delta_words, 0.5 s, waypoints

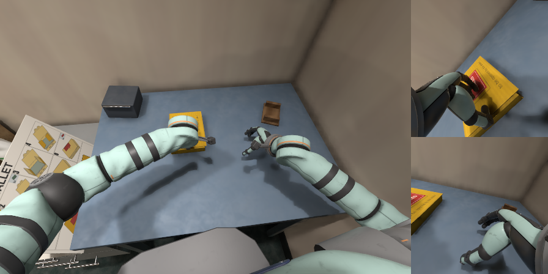R 157 561 365, -49 86 13, 25 0 97, 70, tips 13 -2 104, 18 81 105, 3 81 105. L -48 578 386, 0 100 -1, 14 -1 -99, 22, tips 14 -15 90, 14 -63 90, 5 -36 62. Base. Head -17 50. Camera 1390, 2 82 57, 100 -3 0

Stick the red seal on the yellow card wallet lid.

R right 0 tipaway 0 open 1t500500500i500500500m500500500 L left 9 up 35 near 19 tipaway 0 open 1t500500500i500500502m500499500 B500500500 E501500
